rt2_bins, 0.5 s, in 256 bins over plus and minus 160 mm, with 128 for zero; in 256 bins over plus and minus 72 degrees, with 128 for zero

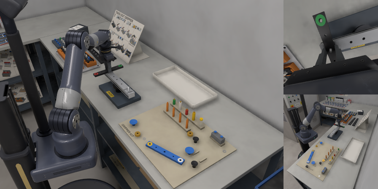R 356 488 121, 1 0 -100, 26 -97 0, 29. Camera 144 -961 972, 23 77 -59, 95 -30 -3

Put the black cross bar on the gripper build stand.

0 128 127 126 128 128 128 255
